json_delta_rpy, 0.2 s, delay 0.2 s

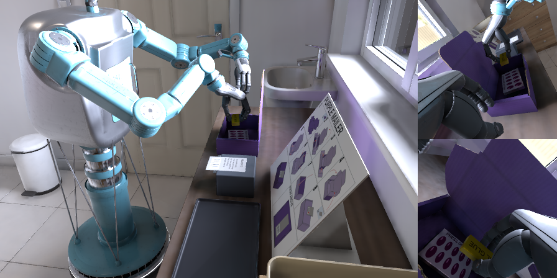R 547 26 117, 4 2 -100, 99 11 4, 23, tips 15 27 125, 22 65 125, 4 66 125. L 544 257 136, -7 -23 -97, -48 86 -17, 30, tips 15 -24 125, 21 -69 126, 4 -70 126. Base. Camera 657 -1038 586, -17 87 -46, 98 18 -4

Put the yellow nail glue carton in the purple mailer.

{"right": {"position": {"x": 0.3, "y": 1.8, "z": -0.7}, "rotation": {"roll": -0.2, "pitch": 0.1, "yaw": 0.0}, "grip": 0.08}}
